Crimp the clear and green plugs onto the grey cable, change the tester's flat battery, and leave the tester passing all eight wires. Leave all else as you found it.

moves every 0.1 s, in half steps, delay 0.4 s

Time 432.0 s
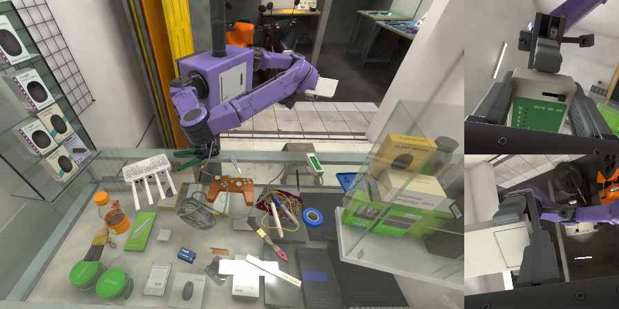C542 R569586449535547581408499540000e475588380 L576586445463453420480588457063e592607573

hold
hold
B500500499
B500500492
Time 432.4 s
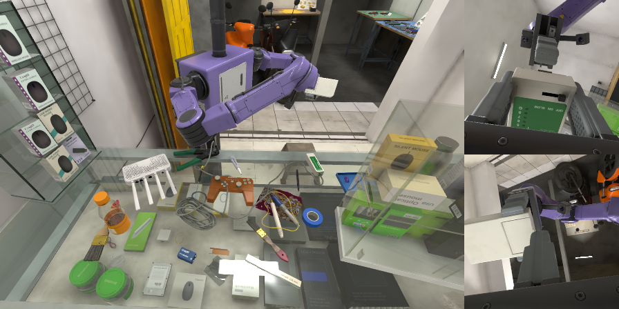C542 R567583443535547581409499541000e472588379 L576586445463453420480588457063e592607573

B501500478
R497498497 L497500497 B501500460
B502500446
B502500436
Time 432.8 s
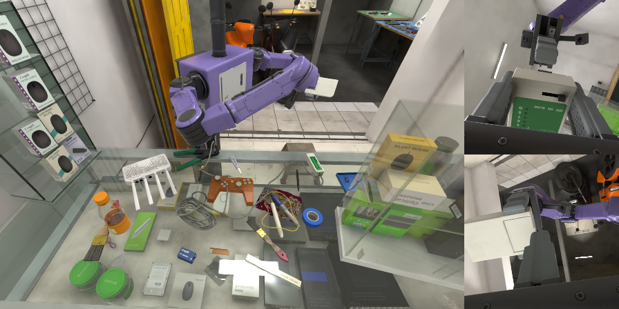C542 R567583443535547581409499540000e472588379 L576586446463453420480588457063e592607573

B503500430
R498500499 L498498499 B502500427
B502500429
B502500435
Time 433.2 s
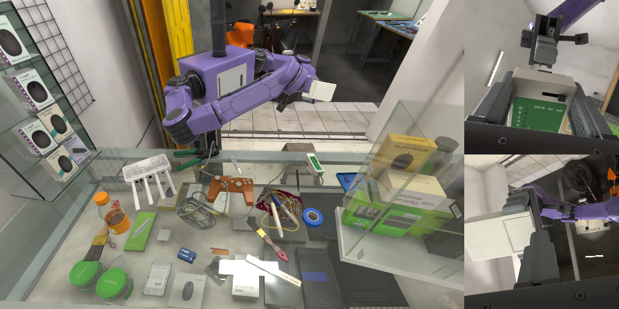C542 R559583432545547576414499551000e454588380 L568586433454453425475588460063e601607555

B502500445
R502500501 L501500502 B502500458
L503500503 B501500474
R505500505 L505500505 B499500488
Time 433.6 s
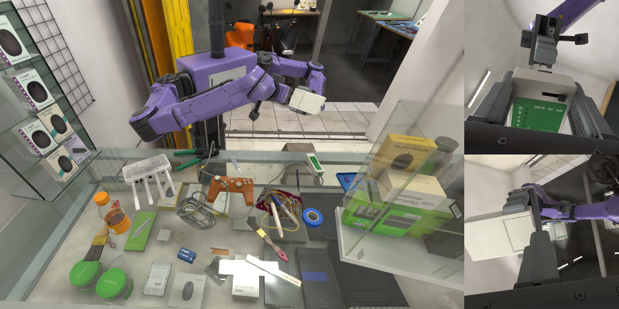C542 R544583416558547566425499566000e434588385 L553586416441453435468588466063e608608533

B493500487
B484500473
B474501453
B466502440
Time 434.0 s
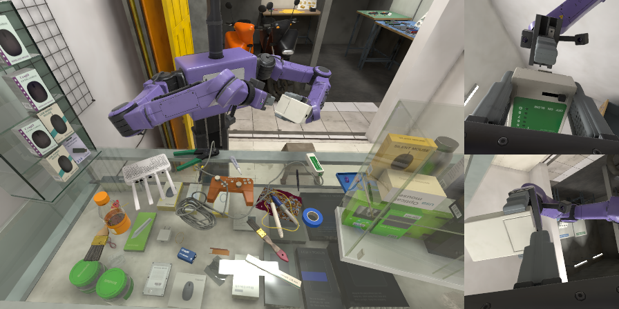C542 R532583407566547558434499575000e419588391 L541586406433453443464588470063e611608515

R486496504 L486494504 B463502436
B465502440
B471501450
R510502497 L510502497 B480501465
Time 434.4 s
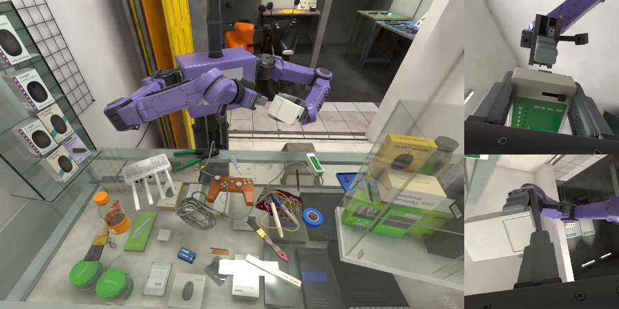C542 R520583410572547552442499581000e401588408 L529587407427453450461588474063e607607508

L509504496 B490500484
R507502494
L505502495
hold
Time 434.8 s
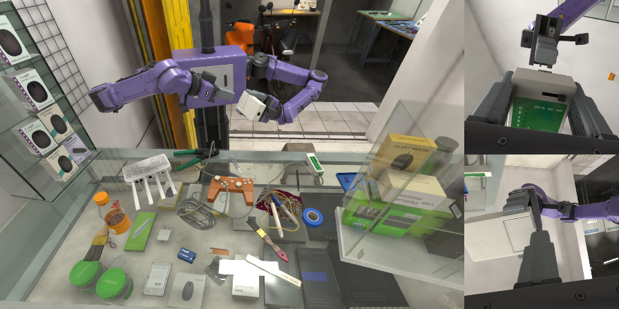C542 R498582417579547540455500589000e385588428 L506586413420453462457588480063e602608500

L501498502
hold
hold
hold
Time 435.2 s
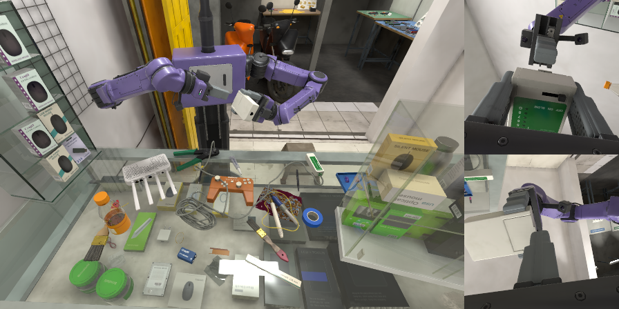C542 R496583418580547538458499591000e382588432 L504586414420453464457588481063e601607500

hold
hold
hold
R462496487495502505500 L505512505506504484500
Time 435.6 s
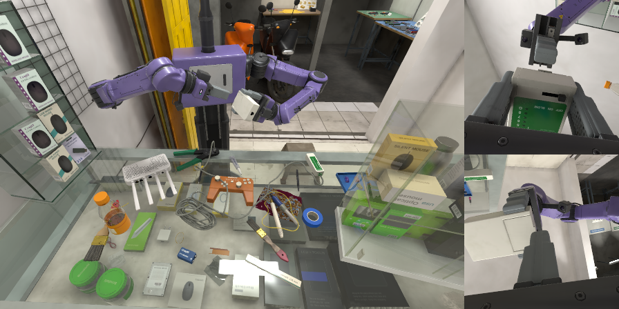C542 R495583418580547538458499591000e382588432 L504586414420453464457588481063e601607500

R427496474491502513534 L512528507514508467500
R403518468487504520500 L514538507521510453500
R403548476486506524500 L512540505523510446500
R413576486486506524500e447510533 L511542501523512444500
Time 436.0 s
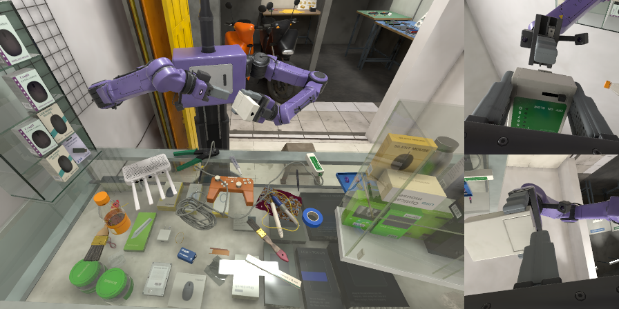C542 R496583418580547538458499591000e382588432 L504586414420453464457588481063e601607500

R426592493488506524500e450524532 L512544499522512442500
R439602497491506521500 L512548499522512442500
R448606499494506518500 L512552499520510441500
R455610503496506516500 L513554501520510441500
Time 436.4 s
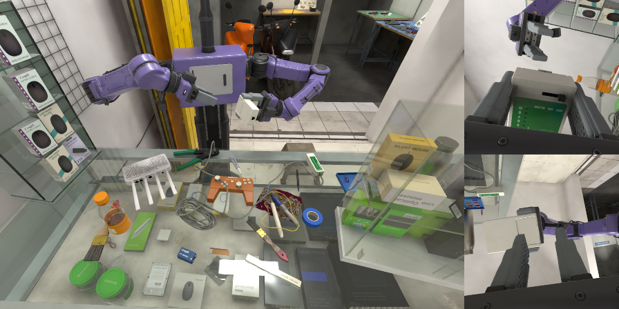C542 R479587413575559531461501592034e371586439 L506593415408482466483598495063e603596504

R460610506497506513500 L515556500518512442500
R467610507499506511500 L515558500517512440500
R473606507501506510500 L516560500515512440500
R481592505e486526516 L518560499515510440500
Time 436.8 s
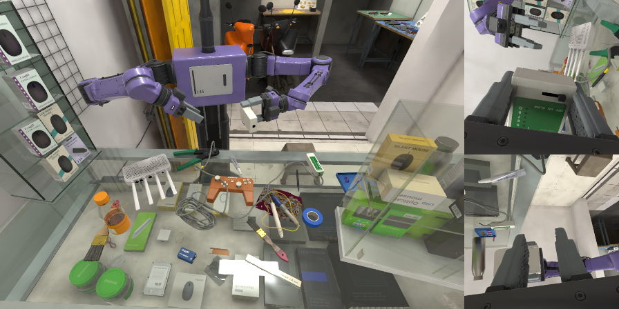C542 R469603412569568525464502593034e365590443 L508601415405515472514599506063e603589503

R489574505499502504500e492528510 L518562499513510441500
R495544503e496518507 L518562499513512439500e462452450
R499520502 L518564499511512439500
L518564499509512440500
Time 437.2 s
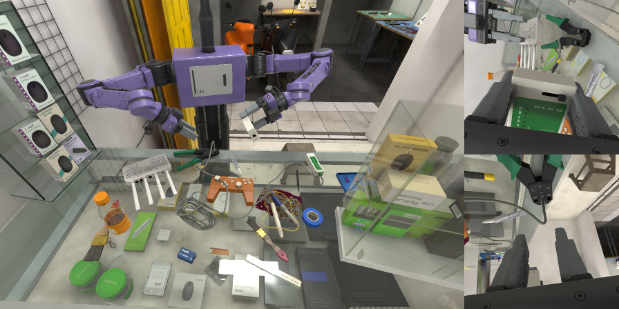C542 R463623413565573522467500595034e359595448 L511611415416551482549586514063e600580498

L520562497507512440500
L520562499507512440500
L520562499507512440500e432458446
L518562499505512441500e428466447
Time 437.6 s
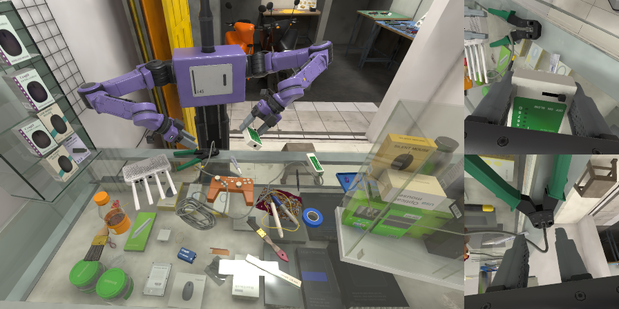C542 R462633414563574521468500595034e358598450 L515623415440580493578560516063e593571489

L516562498504510443500e428474447
L512566499500508463500
L506568500499504482500
L504554501
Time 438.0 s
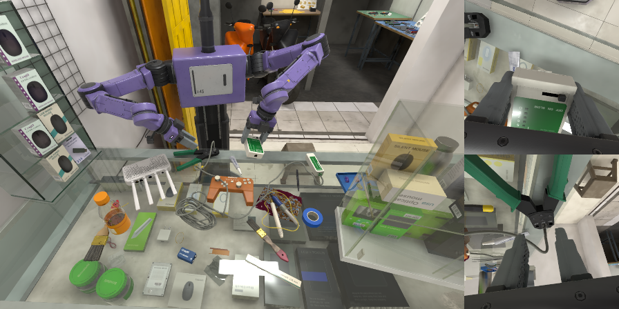C542 R462633414563574521468500595034e358598450 L518634415473596500596527511063e583562480

L502534501
L500514500
hold
hold
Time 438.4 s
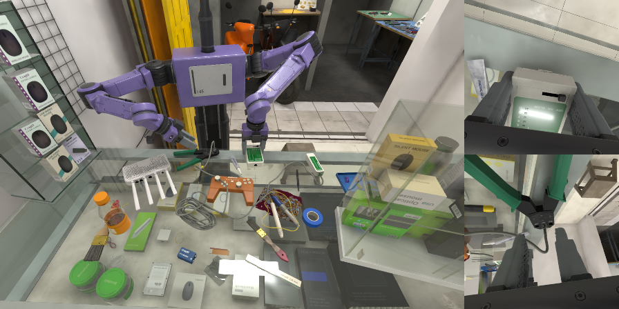C542 R461633414563574521468500595034e358598450 L521646414499600503600500506063e573560472

hold
L500502500502500501500
hold
hold
